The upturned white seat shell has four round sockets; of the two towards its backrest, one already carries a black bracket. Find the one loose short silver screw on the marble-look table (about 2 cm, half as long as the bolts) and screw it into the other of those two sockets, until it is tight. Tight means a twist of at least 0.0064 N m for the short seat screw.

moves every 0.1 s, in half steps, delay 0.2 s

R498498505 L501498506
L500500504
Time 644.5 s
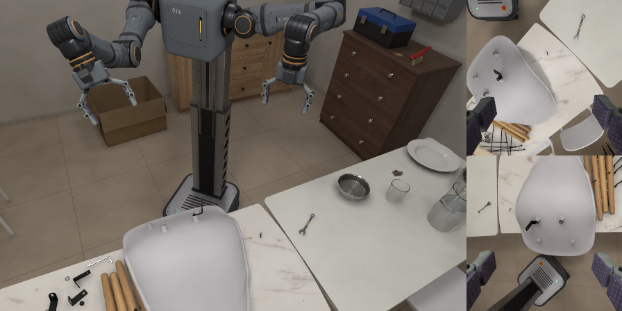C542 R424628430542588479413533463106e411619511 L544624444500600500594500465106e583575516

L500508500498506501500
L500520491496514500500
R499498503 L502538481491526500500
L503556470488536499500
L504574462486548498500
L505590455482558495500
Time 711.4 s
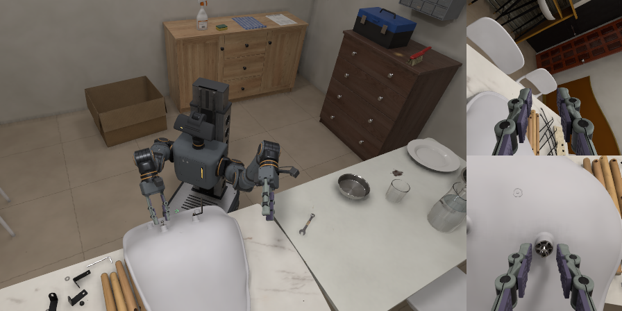C542 R446735422532568434419483443030e420754516 L536688396493525403458412480030e525746484

R500498504457408590500
R500498504457408590500
R499500503459408591500
R499498503459408591500
R497498504457408590500
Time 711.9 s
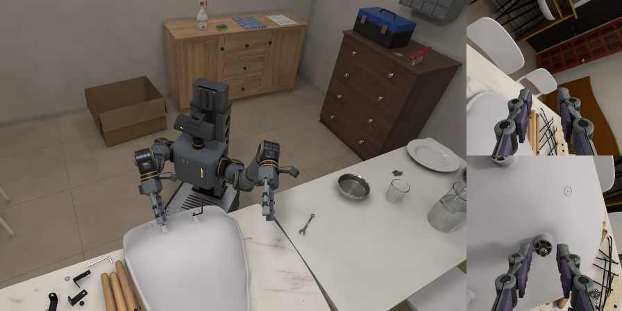C542 R446735422532568434498431428030e420755516 L536688396493525403458412480030e525746484

R498498505457408590500
R497500504457408590500
R499498503458408592500
R500498504458408592500
R500498504458408592500
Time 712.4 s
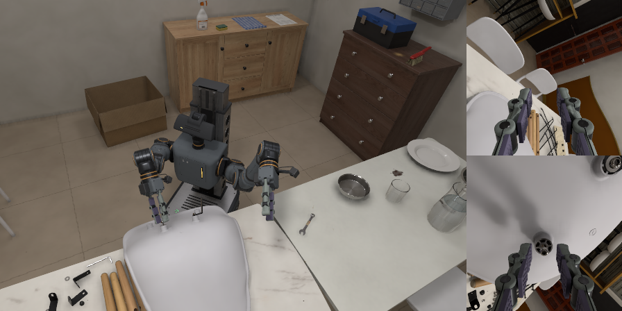C542 R446735422532568434580443481030e420755516 L536688396493525403458412480030e525746484

R499498503458408592500
R499498503459408591500
R499498503459408589500
R498498505459408589500
R497500504457408590500
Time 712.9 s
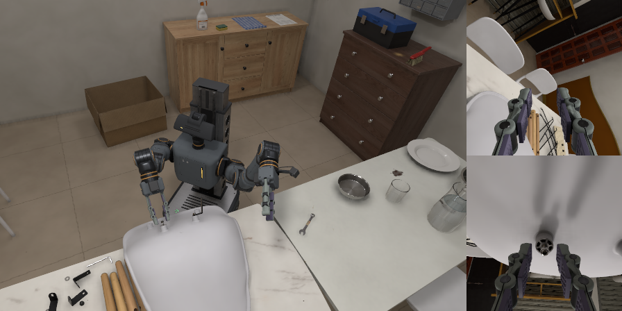C542 R446735422532568434580518557030e420754516 L536688396493525403458412480030e525746484

R499498503458408592500
R499498503458408592500
R500498504458408592500
R500498504457406590500
R499500503457406590500
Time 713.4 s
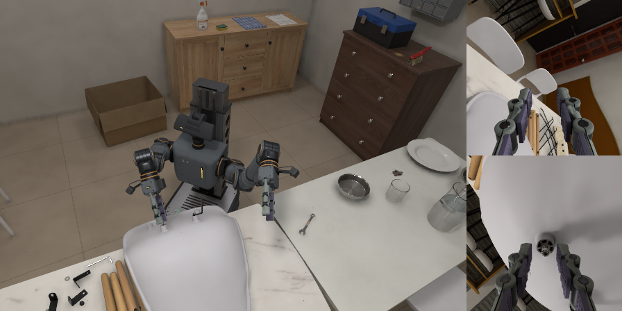C542 R446735422532568434507568573030e420754516 L536688396493525403458412480030e525746484

R499498503457408590500
R499498503457408590500
R499498503457408590500
R499498503459412586500
R497498504471440560500
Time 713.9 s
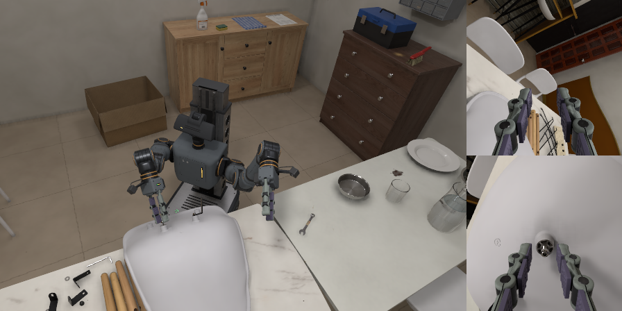C542 R446735422532568434423559523030e420755516 L536688396493525403458412480030e525746484

R499498503486468531500
R500498504495490509500
hold
hold
R499500503
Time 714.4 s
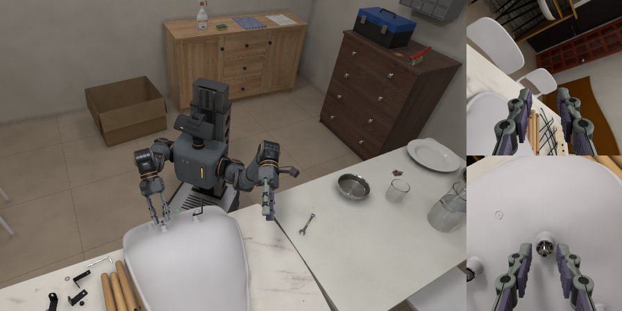C542 R446735422532568434406530485030e420754516 L536688396493525403458412480030e525746484

R499500503500500500478
hold
hold
hold
hold
hold
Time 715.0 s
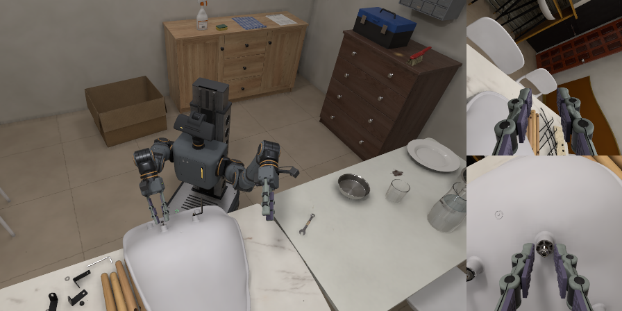C542 R446735422532568434406531486018e420755516 L536688396493525403458412480030e525746484

R499498503502506495500
R499498503514532469500
R499498503527560440500
R499498503537582420500
R499498503540590412500
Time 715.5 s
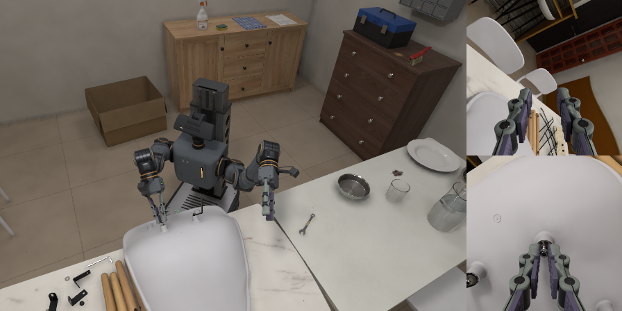C542 R446735422532568434408540497009e420755516 L536688396493525403458412480030e525746484

R499498503541592411500
R499498503542592408500
R501498502542592408500
R501498502542592408500
R501498502541592409500
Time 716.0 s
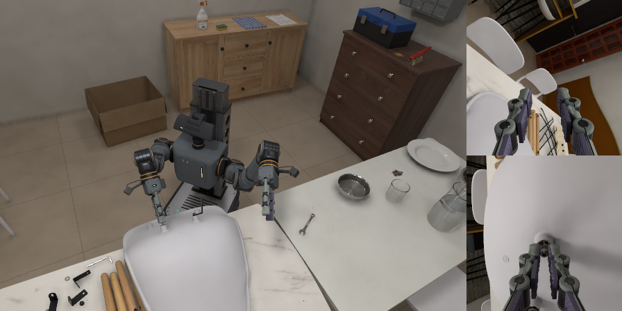C542 R446735422532568434470573561009e420755516 L536688396493525403458412480030e525746484

R501498502541592409500
R501496502541594409500
R501496502541592409500
R501496502541592409500
R500496500541592409500
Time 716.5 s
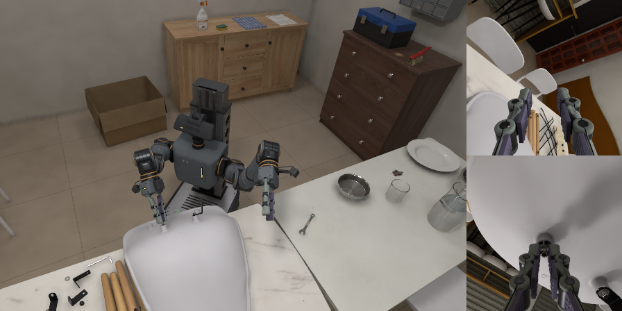C542 R446736422532568434562537569009e420755516 L536688396493525403458412480030e525746484

R500496500542592408500
R500496500541592409500
R498496501541594409500
R498496501541594409500
R498496501541594409500
